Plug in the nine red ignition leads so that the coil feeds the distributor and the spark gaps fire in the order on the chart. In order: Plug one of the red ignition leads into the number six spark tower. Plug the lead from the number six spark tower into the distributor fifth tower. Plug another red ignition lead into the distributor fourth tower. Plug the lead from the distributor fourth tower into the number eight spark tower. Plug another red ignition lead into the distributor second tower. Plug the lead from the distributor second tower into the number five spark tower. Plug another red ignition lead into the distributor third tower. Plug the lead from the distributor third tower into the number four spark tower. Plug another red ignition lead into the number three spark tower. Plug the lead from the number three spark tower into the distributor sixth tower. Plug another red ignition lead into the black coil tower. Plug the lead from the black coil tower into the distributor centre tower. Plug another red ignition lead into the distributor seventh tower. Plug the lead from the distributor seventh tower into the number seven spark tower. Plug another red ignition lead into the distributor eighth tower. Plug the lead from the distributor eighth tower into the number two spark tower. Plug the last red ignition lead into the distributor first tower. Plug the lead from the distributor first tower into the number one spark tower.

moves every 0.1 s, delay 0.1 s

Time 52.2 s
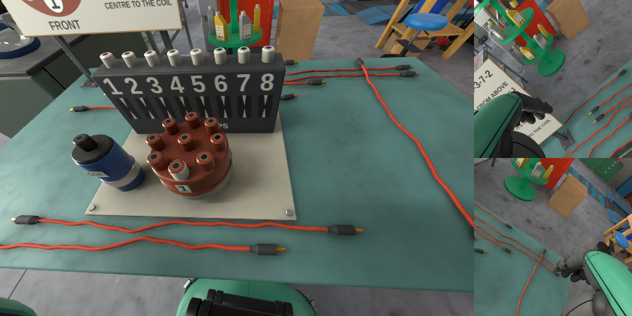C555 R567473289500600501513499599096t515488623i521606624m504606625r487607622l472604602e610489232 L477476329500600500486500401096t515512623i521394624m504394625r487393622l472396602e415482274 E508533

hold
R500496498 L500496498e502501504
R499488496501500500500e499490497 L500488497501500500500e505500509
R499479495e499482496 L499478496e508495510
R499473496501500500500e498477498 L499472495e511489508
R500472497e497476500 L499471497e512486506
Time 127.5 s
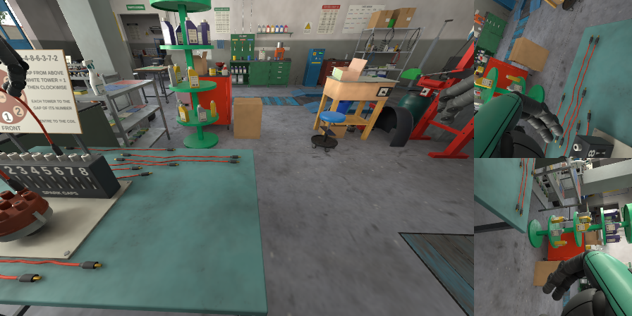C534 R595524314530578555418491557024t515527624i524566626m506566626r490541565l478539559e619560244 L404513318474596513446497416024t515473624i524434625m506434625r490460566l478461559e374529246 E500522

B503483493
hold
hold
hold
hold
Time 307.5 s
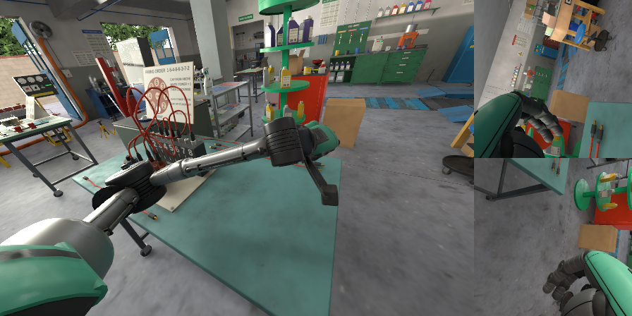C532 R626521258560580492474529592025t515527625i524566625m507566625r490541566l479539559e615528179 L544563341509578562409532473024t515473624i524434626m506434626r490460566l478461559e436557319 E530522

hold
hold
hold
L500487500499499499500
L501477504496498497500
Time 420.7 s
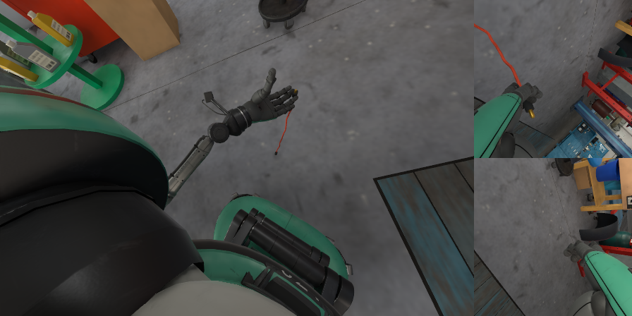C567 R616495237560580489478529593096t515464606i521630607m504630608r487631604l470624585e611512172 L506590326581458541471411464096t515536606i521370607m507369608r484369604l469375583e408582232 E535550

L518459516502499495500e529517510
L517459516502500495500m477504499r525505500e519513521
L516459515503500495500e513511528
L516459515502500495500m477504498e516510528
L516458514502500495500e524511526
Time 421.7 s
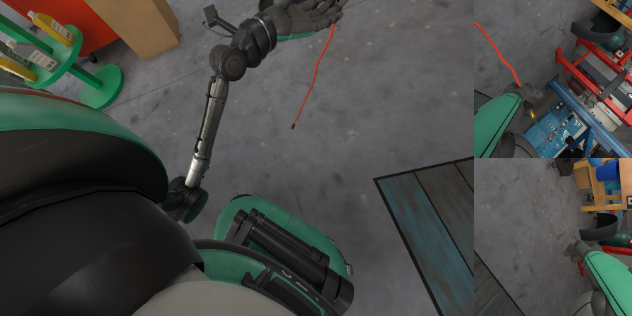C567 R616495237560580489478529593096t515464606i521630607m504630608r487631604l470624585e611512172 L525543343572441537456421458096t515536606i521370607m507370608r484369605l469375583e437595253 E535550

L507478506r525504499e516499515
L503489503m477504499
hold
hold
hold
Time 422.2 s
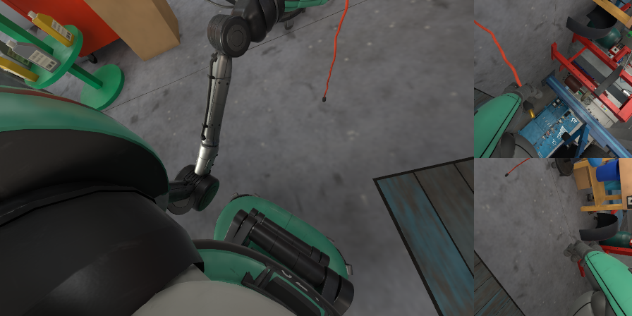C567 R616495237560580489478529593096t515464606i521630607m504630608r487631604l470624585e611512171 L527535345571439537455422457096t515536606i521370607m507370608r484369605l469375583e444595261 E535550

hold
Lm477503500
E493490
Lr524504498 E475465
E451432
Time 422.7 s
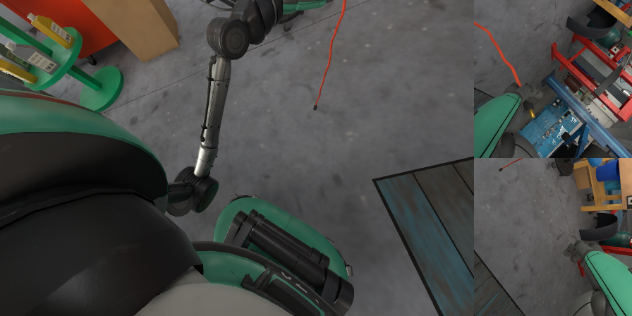C567 R616495238560580490477529593096t515464606i521630607m504630608r487631604l470624585e611512172 L525536345570439537455422457096t515536606i521370607m507369609r484369605l469375583e444595260 E534549

E431403
E421390
E427398
Lm477504499r524505499 E446424
Lm477504498
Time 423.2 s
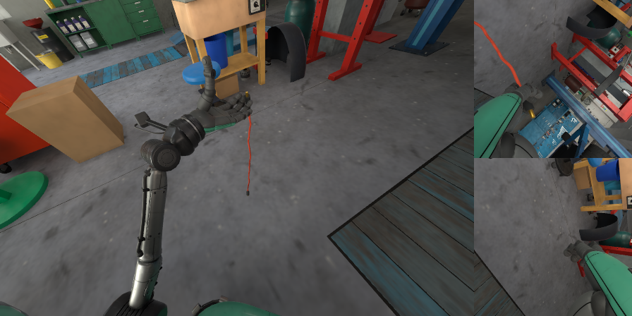C548 R606502267560580509449529581096t515464606i521630607m504630608r487631604l470624585e623519203 L487542340555439558471422445096t515536606i521370607m507369609r484369604l469375583e436602233 E514521

hold
hold
hold
hold
hold
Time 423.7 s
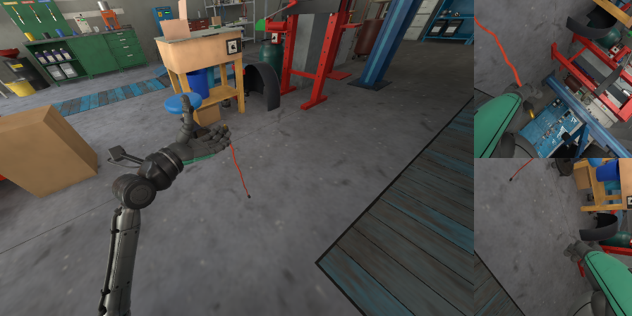C543 R603503272559580513444529577096t515464606i521630607m504630608r487631604l470624585e623521210 L479544337551439561475422443096t515536606i521370607m507370608r484370604l469375583e436603227 E510515

Lr525504499
hold
hold
Lr525504500
hold
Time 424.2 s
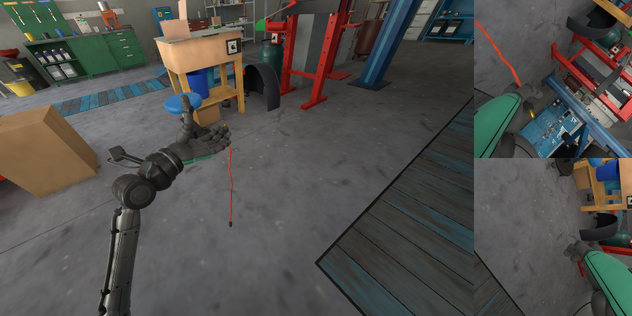C543 R603503272559580513444529577096t515464606i521630607m504630608r487631604l470624585e623521210 L479544337551439561475422443096t515536606i521370607m507370608r484369604l469375583e436603227 E510515

hold
hold
hold
hold
Lr525505498
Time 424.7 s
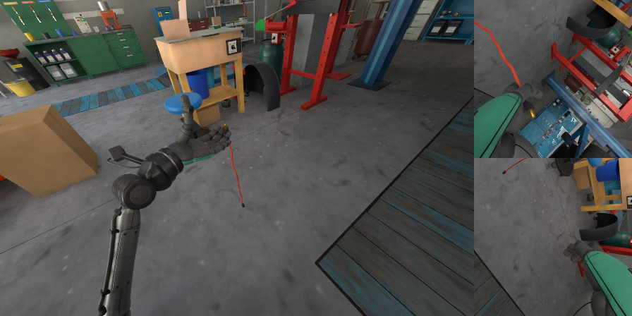C543 R603503272559580513444529577096t515464606i521630607m504630608r487631604l470624585e623521210 L479544337551439561475422443096t515536606i521370607m507369608r484369605l469375583e436603227 E510515

hold
hold
Lr524505499
hold
hold
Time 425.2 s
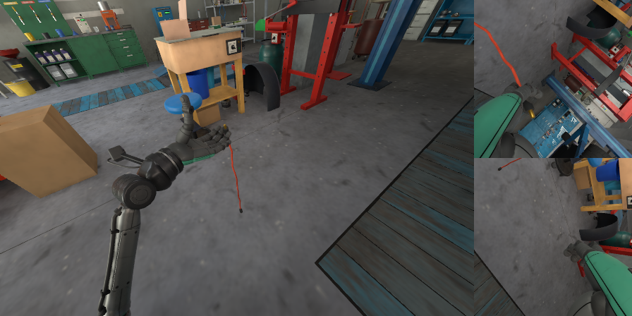C543 R603503272559580513444529577096t515464606i521630607m504630608r487631604l470624585e623521210 L479544337551439561475422443096t515536606i521370607m507370608r484370604l469375583e436603227 E510515

hold
Lr524504499
Lm476503500
hold
hold
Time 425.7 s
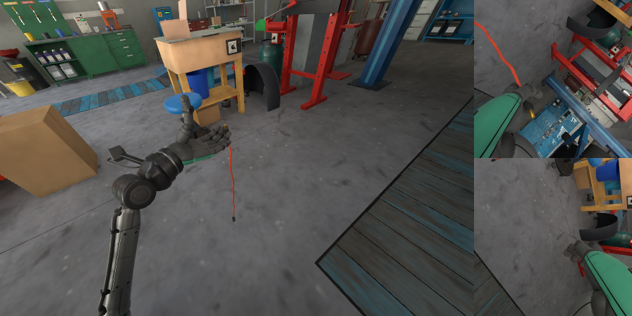C543 R603503272559580513444529577096t515464606i521630607m504630608r487631604l470624585e623521210 L479544337551439561475422443096t515536606i521370607m507370608r484369604l469375583e436603227 E510515

Lm476503499
hold
Lm476503498
hold
R500498499 L500498499
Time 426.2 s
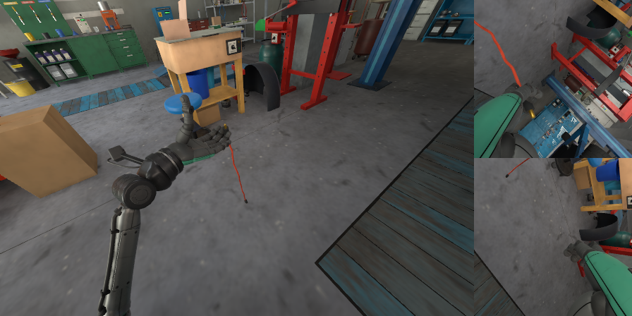C543 R603503272559580513444529577096t515464606i521630607m504630608r487631604l470624585e623521210 L479544337551439561475422443096t515536606i521370607m507369609r484369604l469375583e436603227 E510515

R500493498e500494498 L500492499501500500500e500494499
R499485497501500500500e499487496 L500484498m477504498e500485498
R499478496e499480495 L500476498r525504499e498475496
R499474497501500500500e498477497 L499473498501500500500e498470495
R500471498e497475501 L499470499e500469497
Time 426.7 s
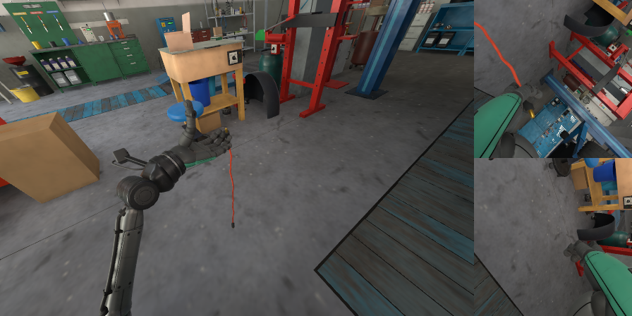C541 R604504274559579514444528578096t515464606i521630607m504630608r487631604l470624585e623522212 L480544340551439560475422442096t515536606i521370607m507370608r484369604l469375583e436605230 E510515

R500473499e497476501 L500474500e500471497
R500477500e497477498 L500477500r525505499e499472496
R500479500e498478496 L500479500e498472494
R500479500e498477494 L500479499e498471494
R499479500e498477494 L500479499e497471494
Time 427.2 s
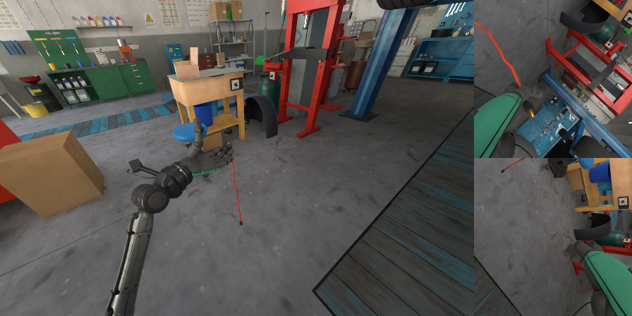C535 R605509282559580514444528578096t515464606i521630607m504630608r487631604l470624585e623528219 L482549349551438559475423442096t515536606i521370607m507370608r484369604l469375583e437608238 E510515

R499480500e498478494 L500481500e497472494
R500480501e498478495 L500480501e498472495
R500480501e497478496 L500480501e498472496
R500480501e497479497 L500481500e498472496
R500481501e497480498 L500482500e498473495
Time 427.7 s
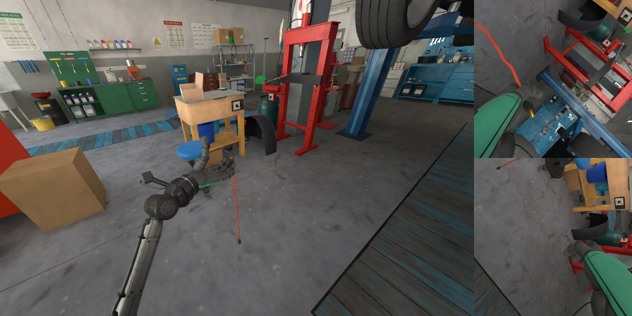C530 R607516291559579513445528578096t515464606i521630607m504630608r487631604l470624585e623535226 L484556358552438559474423442096t515536606i521370607m507370608r484369604l469375583e437611245 E510515

R500483502e497481497 L500484501499500500500e498473495
R500488502499500500500e498483495 L500489501e496474494
R500495502e498491498 L500496501499500500500e497484495
Re499500502 Lm476503500e499495498
R500501501
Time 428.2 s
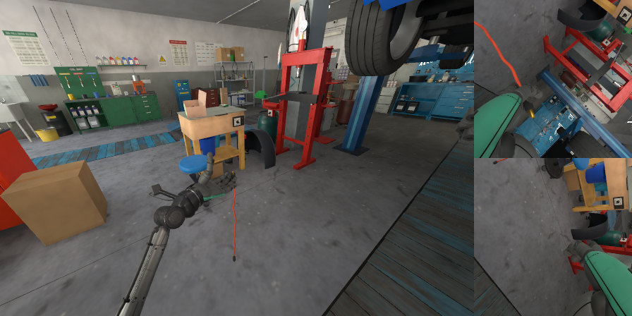C527 R608524299559580512445529578096t515464606i521630607m504630608r487631604l470624585e623539231 L486564366552439560474422443096t515536606i521370607m507370608r484369604l469375583e437611249 E510515

hold
Lr525505500
Lm477504498
hold
L500499500
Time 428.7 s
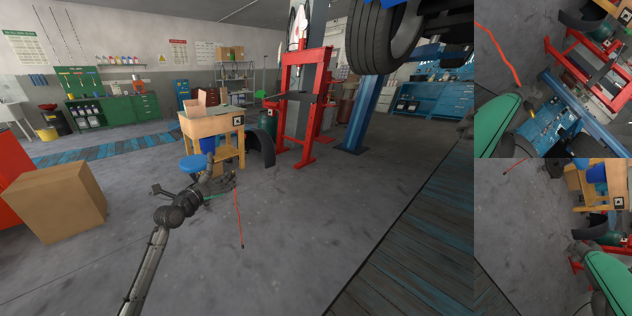C527 R608523298559580512445529578096t515464606i521630607m504630608r487631604l470624585e623540231 L485563365552439560474422443096t515536606i521370607m507370609r484369605l469375583e437611249 E510515

Lr524505499
hold
Lr524504498
hold
hold
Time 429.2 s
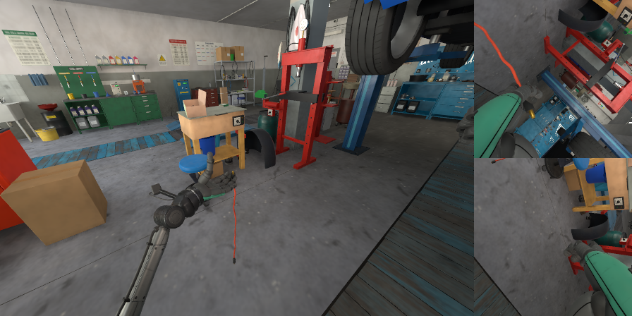C527 R608523298559580512445529578096t515464606i521630607m504630608r487631604l470624585e623540231 L485564365552439560474422443096t515536606i521370607m507370608r484370605l469375583e437611249 E510515

Lm477503498
hold
hold
hold
hold
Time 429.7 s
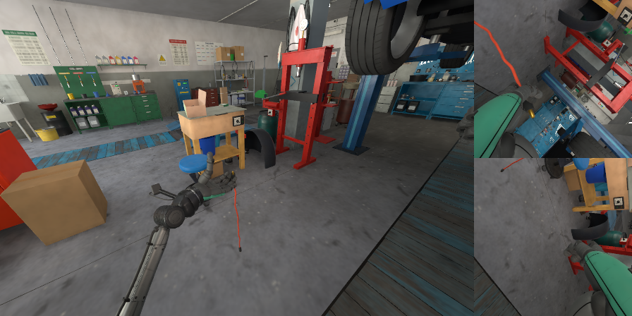C527 R608523298559580512445529578096t515464606i521630607m504630608r487631604l470624585e623540231 L485564365552439560474422443096t515536606i521370607m507370608r484369604l469375583e437611249 E510515

hold
hold
hold
hold
Lm476503499
